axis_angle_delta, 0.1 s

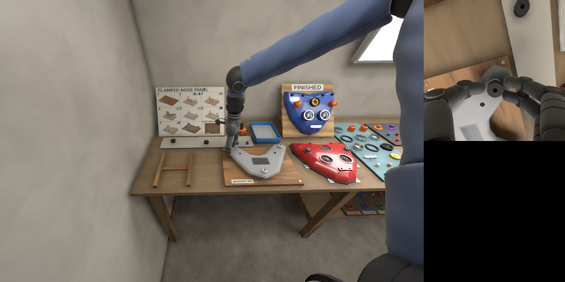R 709 -217 70, 0 0 -100, 88 -47 0, 31, tips 0 -28 159, 15 26 160, -15 26 160. Base. Camera 141 -19 599, 76 -13 -64, -17 -99 0

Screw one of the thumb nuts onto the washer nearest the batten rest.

position: 0.0 -0.1 0.0; rotation: 0.04 0.05 -1.00 1.2; gripper: 2.0; thumb: 0.0 0.7 0.0; index: 0.0 -0.4 0.1; middle: 0.0 -0.6 0.0
base: 0.0 0.0 0.0
